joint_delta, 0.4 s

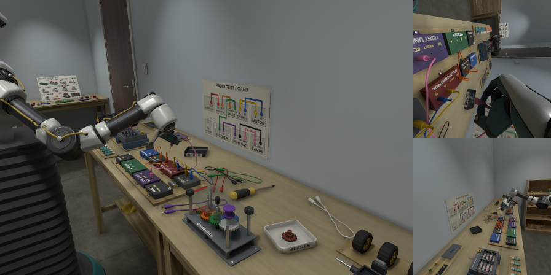R joints 37 46 76 93 -88 -116, 569 -399 168, 68 18 -71, -20 98 6, 0, tips 18 36 106, 18 56 108, 7 46 62, -10 44 55, -22 42 50. Torso joints 341. Base. Camera 81 -1365 533, 53 79 -31, 82 -56 -3

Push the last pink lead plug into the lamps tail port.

R306684561717572411501t502519488i504482487m500500500r500500500l501500501 B500500500
